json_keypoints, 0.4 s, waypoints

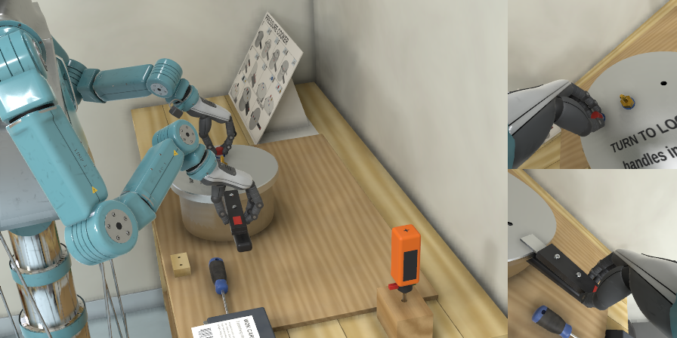R 401 -160 158, 0 0 -100, 98 -18 0, 27, tips 15 25 124, 21 66 126, 5 67 125. L 454 142 166, 0 0 -100, -100 0 0, 10, tips 18 -35 124, 24 -60 125, 5 -59 124. Base. Camera 34 -1503 994, 26 85 -46, 94 -33 -7
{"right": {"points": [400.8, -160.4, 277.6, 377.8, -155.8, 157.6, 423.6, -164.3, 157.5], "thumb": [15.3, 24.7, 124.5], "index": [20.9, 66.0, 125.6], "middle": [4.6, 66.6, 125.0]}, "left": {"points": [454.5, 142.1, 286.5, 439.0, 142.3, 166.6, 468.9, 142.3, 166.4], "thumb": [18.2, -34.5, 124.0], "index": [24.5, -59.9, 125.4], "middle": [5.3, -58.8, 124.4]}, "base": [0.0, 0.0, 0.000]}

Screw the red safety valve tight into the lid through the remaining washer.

{"right": {"points": [400.9, -160.6, 277.5, 385.1, -157.4, 157.5, 416.4, -163.2, 157.5], "thumb": [18.0, 45.2, 118.6], "index": [20.3, 51.8, 121.5], "middle": [3.9, 60.7, 123.0]}, "left": {"points": [453.1, 141.7, 287.1, 443.8, 144.3, 167.1, 462.9, 138.7, 167.2], "thumb": [15.5, -57.5, 114.6], "index": [21.3, -46.1, 119.5], "middle": [5.4, -49.2, 119.5]}}
